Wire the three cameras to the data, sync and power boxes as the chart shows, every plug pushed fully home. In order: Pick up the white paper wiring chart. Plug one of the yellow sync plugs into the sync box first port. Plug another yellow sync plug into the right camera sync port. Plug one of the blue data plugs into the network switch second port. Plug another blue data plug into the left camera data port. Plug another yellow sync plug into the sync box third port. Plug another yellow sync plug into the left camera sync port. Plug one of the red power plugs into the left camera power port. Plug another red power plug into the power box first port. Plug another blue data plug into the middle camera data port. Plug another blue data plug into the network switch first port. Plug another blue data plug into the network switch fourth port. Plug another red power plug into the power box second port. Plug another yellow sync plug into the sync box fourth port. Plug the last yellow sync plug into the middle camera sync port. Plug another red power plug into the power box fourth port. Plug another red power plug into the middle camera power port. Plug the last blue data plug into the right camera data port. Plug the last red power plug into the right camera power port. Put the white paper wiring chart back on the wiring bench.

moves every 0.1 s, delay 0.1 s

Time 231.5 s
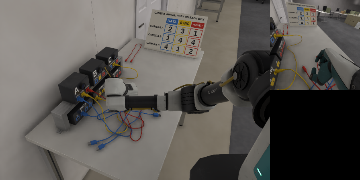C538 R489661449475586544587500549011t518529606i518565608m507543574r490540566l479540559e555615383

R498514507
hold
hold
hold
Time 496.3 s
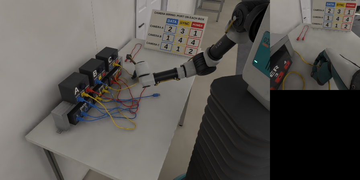C538 R504675510455584531556500583000t517535606i519549608m507544565r490542558l478541552e593623464

R516494480
R515495479
R515496479
R514497478t500504498i501495497
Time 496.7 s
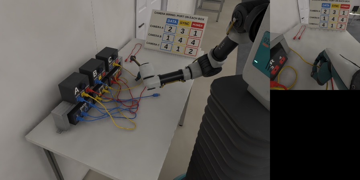C538 R508673503455584531556500583000t518536607i519549608m507544565r490542558l478541552e599625462

R515498477t499505498
R516498474t499505497
R516497474
R512499477
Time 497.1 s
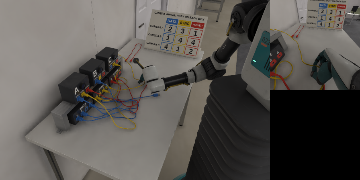C538 R513672495455584531557500583000t519536607i519550608m507544565r490542558l478541552e604627458

R510501479500499500500
R510501479500498500500
R511501478
R511500477500498501500
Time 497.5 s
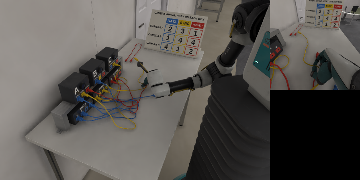C538 R518673485455584530555500583000t519536607i519550608m507544565r490542558l478541552e608630451

R510500478
R507500485
hold
R501500499500499500500
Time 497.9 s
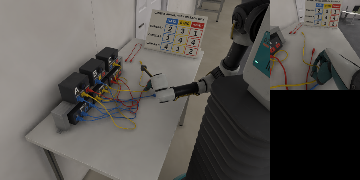C538 R520673479454584530554500584000t519536606i519550608m507544565r490542558l478541552e611632446

R501500501
hold
hold
hold
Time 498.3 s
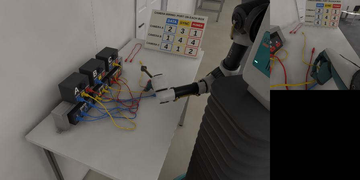C538 R520673479454584529553500585000t519536606i519550608m507544565r490542558l478541552e611631446

hold
hold
R501500499
hold
R502500499
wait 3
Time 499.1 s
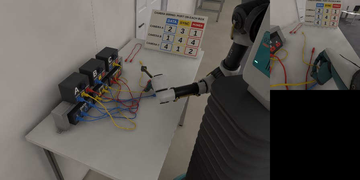C538 R520673479454584529553500585000t519536606i519550608m507544565r490542558l478541552e611632446

R493504505
R484506510
R479502513
R479496513
R480496514500501500500
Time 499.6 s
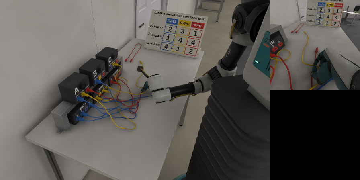C538 R513675483454584529553500585000t519536606i519550608m507544565r490542558l478541552e604631448

R480500515500502500500
R480505516500503500500
R482507515
R489505509500502500500t499502499i500499498m500500502r500499502l501500502
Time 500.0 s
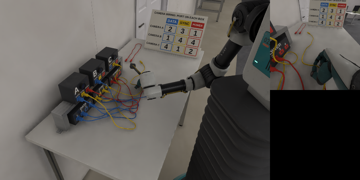C538 R505676489455584530556500583000t519536606i519550608m507544565r490542558l478541552e594630450

R497502503t499497500i499508499m500499505r501498503l501499504
Rt499493500i498514499m500498506r500498507l501497504
Rt499492501i498513500m499500507r500499506l500499505
Rt500495500
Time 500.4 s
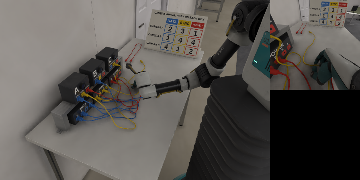C538 R502677491455584531557500582008t518530606i518563607m507543571r490540564l479539557e592630450

R502499500m500500502r500500502l500500502
Rm500500502l500500501
R502498500m500500501
R502493500
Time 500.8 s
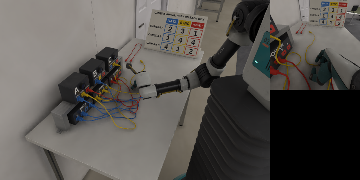C538 R502676491455584531557500582011t518528606i517566608m506543574r490540566l478539559e592630450

R502487499
R502479500i500499500
R502475500
R501477500
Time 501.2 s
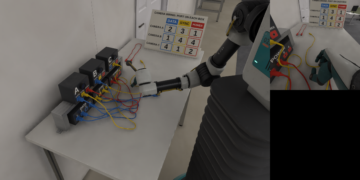C538 R502670491455584531557500582011t518528606i517565608m506543574r490540566l478539559e593629452

R502483499
R502491500
R502496500
hold
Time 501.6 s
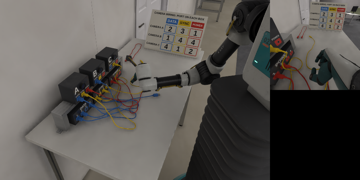C538 R502666491455584531557500582011t518528606i517565608m506543574r490540566l478539559e593628453

hold
R508497503501499497500i500501500
R515494508501498493500
R521489519501501489500
R523486528500505489500
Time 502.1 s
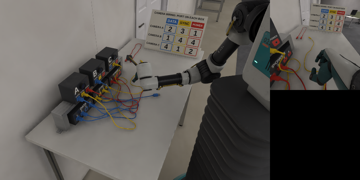C538 R507664494462587531556495583012t518528606i517566608m506543574r490540566l478539559e594627458

R520484535499510492500
R516485537499512496500
R512487537499512500500
R509489532500510502500
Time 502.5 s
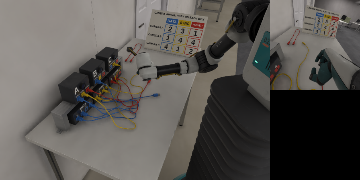C538 R514658510473590534567492573012t518528606i517566608m506543574r490540566l478539559e593619471

R506492520
R504495508
hold
hold
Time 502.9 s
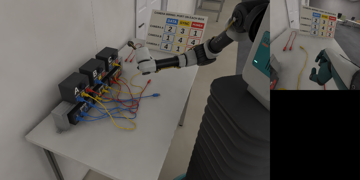C538 R514657513473589536570493571012t518528606i517566608m506543574r490540566l478539559e593616475

R503499500
hold
R504499501
hold
hold
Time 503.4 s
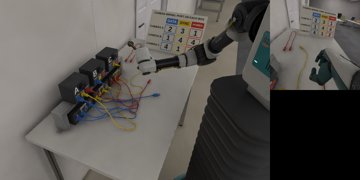C538 R514657514473590536570493571012t518528606i517566608m506543574r490540566l478539559e593615475

hold
B499498500
B495492499
B490483498
B485476497
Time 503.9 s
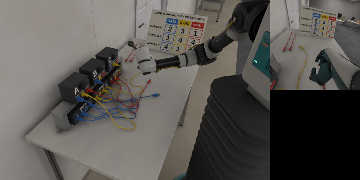C538 R516657516473589536570492571012t518528606i517566608m506543574r490540566l478539559e595615479

B483473496
B483473496
B486478497
B491485498
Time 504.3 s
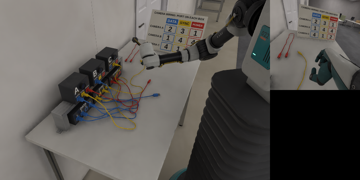C538 R522657531474590536571493570012t518528606i517566608m506543574r490540566l478539559e600615491

hold
hold
hold
R503499501
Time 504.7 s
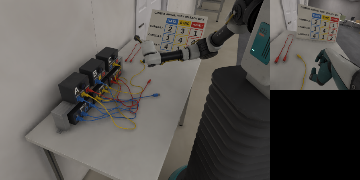C538 R522657531474589536571492570012t518528606i517566608m506543574r490540566l478539559e601616492

hold
hold
hold
hold
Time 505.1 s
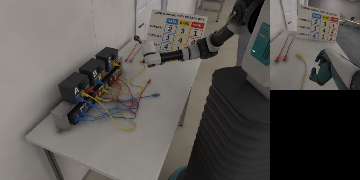C538 R523657532474590536571493570012t518528606i517566608m506543574r490540566l478539559e601615492

hold
R505495512501503502500
R507493527502506504500
R508492543502508506500
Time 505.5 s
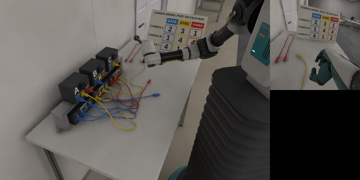C538 R523656536473588538573493568012t518528606i517566608m506543574r490540566l478539559e601613495

R507495547501509507500
R502506542500508507500
R496520530500505505500
R493527519
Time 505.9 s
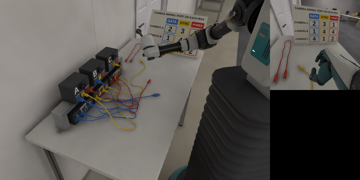C538 R523657552470586541580499560012t518528606i517566608m506543574r490540566l478539559e598608499

R493525511500500501500
R497515505
hold
hold
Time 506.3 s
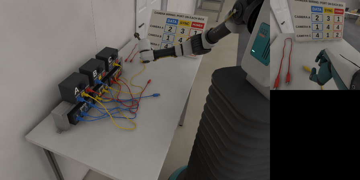C538 R520666557470586541580500560012t518528606i517566608m506543574r490540566l478539559e592612494

hold
R503498499
R502500500
R497509507
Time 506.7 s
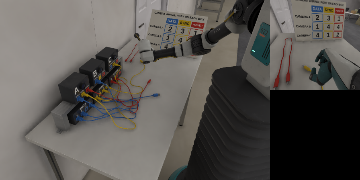C538 R520666557470586541580500560012t518528606i517566608m506543574r490540566l478539559e592612494

R493519514500499501500
R492523514
R494520510501499500500
R498514503
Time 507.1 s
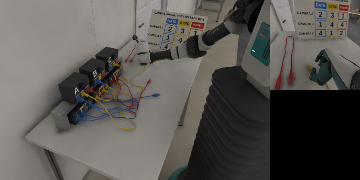C538 R516674562469586541580500560012t518528606i517566608m506543574r490540566l478539559e581613487

R502509499
R505505498
R506503497
hold
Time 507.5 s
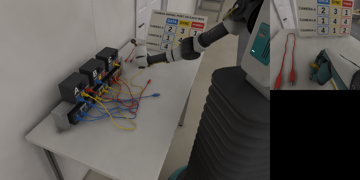C538 R515679563469586541579499561012t518528606i517566608m506543574r490540566l478539559e577613485

hold
Rt499499500
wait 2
Rt500504500i501495500
Ri500495500
R505497498i500495500
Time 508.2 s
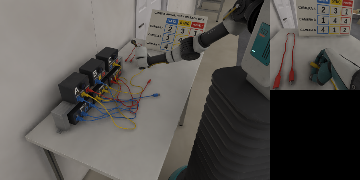C538 R515679563469586541579500561008t518530606i518563608m506543574r490540566l478539559e577613484

Rt499503500i500495500
Ri501495500
Rt500498500i501495500
Rt500499500i500499499
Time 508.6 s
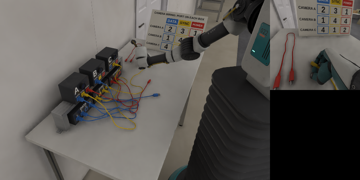C538 R515679563469586541579500561004t518533606i518559608m506543574r490540566l478539559e576613484

Rt500502499i500498498m500500498r500500499l501500499
Rt500506498i500497498m500500497r500500497l501500497
Ri501496498m500500497
Ri501495499m500500497r500500497l501500497
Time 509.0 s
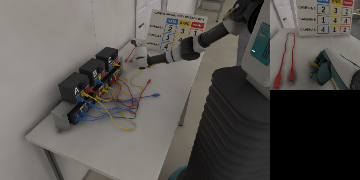C538 R515679563469586541579500561002t518534605i518558607m506544572r490540563l479539557e576613484

Rt500502500i500497499m500500497r500500497l500500498
Rt500501500m500500497l500500498
Rm500500497r500501497l500501498
Rt501502499i501496498m500500497
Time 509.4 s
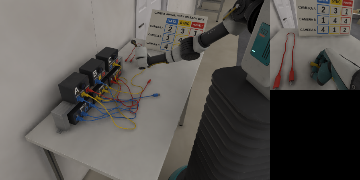C538 R515679563469586541579500561002t518534606i518558608m506544567r490540560l479540554e576613484

Rt501503499m500500497r500501498l500501498
Ri501495498m500500497r500501498l500501498
R504496496t500501500i500498499m500501498
R498493485499498501500t500502499i500497499m500501500r500501499
R490489472497495503500t500501500l500500501
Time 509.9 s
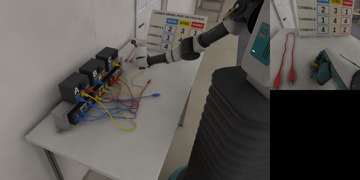C538 R515679562469586541579500561002t518534606i518558608m506544564r490541558l478541552e578613484

R486486462497493504500t500501499m500500502r500501501
R483483457496493504500
R480483453496492504500t501503499i501496498
R477483451495492504500t501503498i501495497m500500499r499500499l500500499
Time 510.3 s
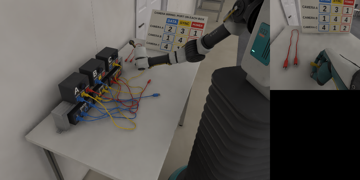C538 R508674547462586533573506568002t518534606i518558608m506544566r490542558l478541553e585617484

R477484450495491504500t501504498m500500498r499500498
R477483451495492504500i501494497r500501498
R477484451495491504500i501495498m500501498l500501499
R477484451495492504500t500503499i501496498r500501499
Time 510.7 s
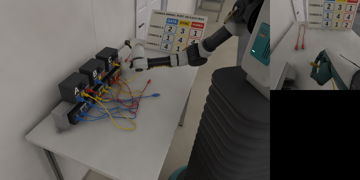C538 R497668527454586523564514575002t518534606i518557608m506544564r490543557l478541552e584621478

R478484451496492504500t500501500i500498499
R478484451496492504500m500499502r500499501l501499501
R478484451495491504500r500499502l501499502
R478484451495491504500m500499503r500499502
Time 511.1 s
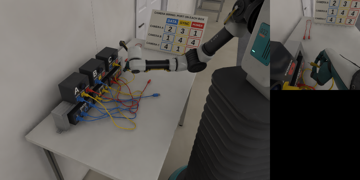C538 R487662507448584512554522581003t518534606i518558608m506545564r490543557l478541552e581623468

R478484451495491504500
R477484451495492504500
R477484451495492504500
R477484451496492504500
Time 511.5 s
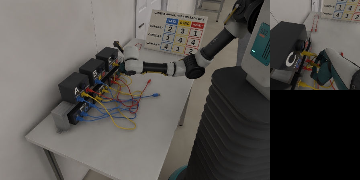C538 R476655485442582498542531585002t518534606i518558608m506544566r490542559l478541553e575624456

R478485451496491504500t500502499i501496499m500500501r500500501
R478485451495491504500
R480487459496493504500
R485491477497496503500l500499501
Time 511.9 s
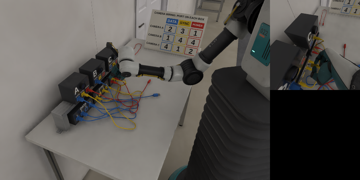C538 R467650468440579488531538587002t518534606i519557609m506544567r490542559l478541553e569623444

R492496494499498501500t500503499
R497499503
R498499503
R499500502
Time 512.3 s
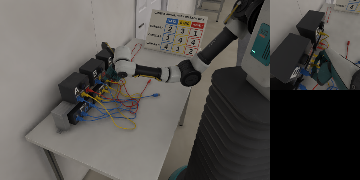C538 R463649465439578485529539587002t517534607i519557609m506544567r490542560l478540554e566621443

R498499501
R498499501
hold
R500499500
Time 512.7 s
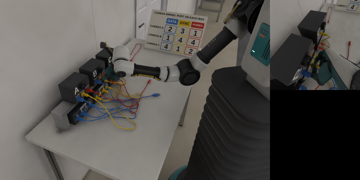C538 R462649465439578485529539587002t517534607i519557609m506544567r490542560l478540554e565621444

hold
R501499500
hold
hold
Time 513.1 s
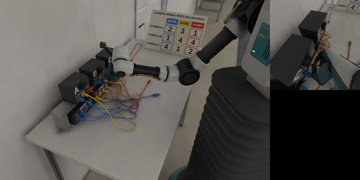C538 R461649465439578485529539587002t517534607i519557609m506544567r490542560l478540554e565621444

hold
hold
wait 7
R501499500t502504498i500496498
R500499500t502507496i501493496
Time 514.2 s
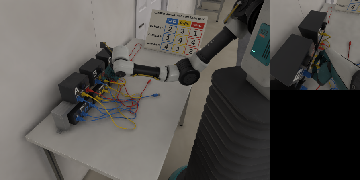C538 R461649465439578485529539587002t517534607i519557609m506544567r490542560l478540554e565621444

R499499501t503511494i502489493m500500498r500500499l501501499
R498499501t503512494r500501498l501501498
R498499502t503515492i503486491m500500497r500501497
R497498502t503517490i503484489m500501498l500501498
